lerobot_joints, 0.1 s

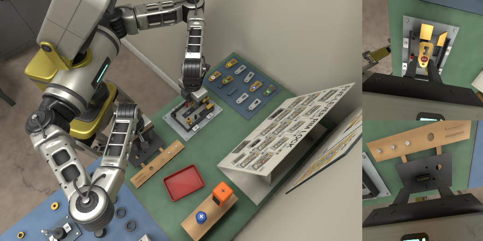R joints 99 37 -104 142 -92 79 -46, 249 -106 51, 0 0 -100, -49 -87 0, 61. L joints 87 35 -89 113 88 -91 135, 385 103 64, -1 1 -100, 84 -54 -1, 26. Torso joints 383. Base. Camera 551 -396 896, -20 43 -88, 95 31 -6
{"right_j1.pos": 99.1, "right_j2.pos": 36.9, "right_j3.pos": -104.1, "right_j4.pos": 141.6, "right_j5.pos": -92.4, "right_j6.pos": 78.9, "right_j7.pos": -46.5, "right_grip.pos": 55, "left_j1.pos": 87.2, "left_j2.pos": 35.1, "left_j3.pos": -88.6, "left_j4.pos": 112.5, "left_j5.pos": 88.1, "left_j6.pos": -91.4, "left_j7.pos": 134.9, "left_grip.pos": 24, "t1.pos": 382.6, "forward.pos": 0.0, "left.pos": 0.0, "turn_left.pos": 0.0}

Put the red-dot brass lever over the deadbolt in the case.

{"right_j1.pos": 99.1, "right_j2.pos": 36.8, "right_j3.pos": -104.1, "right_j4.pos": 141.5, "right_j5.pos": -92.4, "right_j6.pos": 79.0, "right_j7.pos": -46.4, "right_grip.pos": 55, "left_j1.pos": 85.7, "left_j2.pos": 32.3, "left_j3.pos": -89.4, "left_j4.pos": 114.8, "left_j5.pos": 86.8, "left_j6.pos": -90.8, "left_j7.pos": 138.8, "left_grip.pos": 20, "t1.pos": 382.3, "forward.pos": 0.0, "left.pos": 0.0, "turn_left.pos": 0.0}
